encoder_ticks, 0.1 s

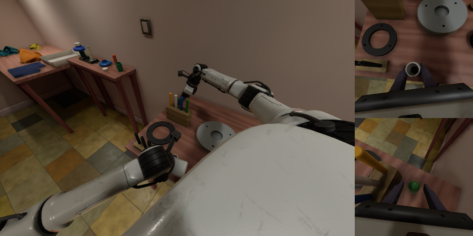R joints 52 56 -44 57 -97 71 -43, 591 -485 55, 35 23 -91, 55 -84 0, 68. L joints 62 -5 -91 103 -135 80 44, 306 -194 51, 20 -38 -90, -89 -46 -1, 41. Torso joints 356. Base. Head -42 45. Camera 130 -54 547, 52 -47 -71, -67 -74 0
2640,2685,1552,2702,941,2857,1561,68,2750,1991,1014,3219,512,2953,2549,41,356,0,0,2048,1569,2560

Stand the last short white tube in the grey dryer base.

2622,2674,1549,2682,943,2832,1545,68,2750,1991,1014,3219,512,2953,2549,27,356,0,0,2048,1570,2560
